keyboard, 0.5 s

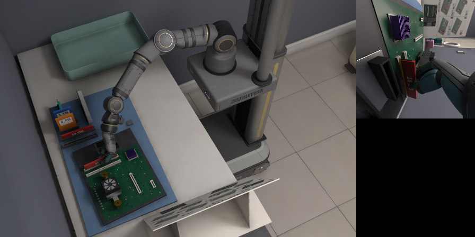R -318 1340 772, -60 74 -32, 46 -1 -89, 0, tips 11 33 104, 20 45 105, 5 46 105. Base. Camera 1398, -2 81 58, 100 2 0

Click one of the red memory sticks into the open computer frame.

> f4
